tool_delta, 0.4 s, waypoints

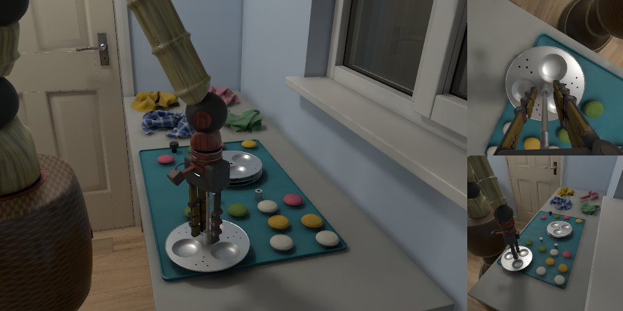R -45 548 755, 0 100 0, -73 0 69, 36. Base. Camera 617, 1 43 90, 100 -3 0

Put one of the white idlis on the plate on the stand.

R441480475 B500500500
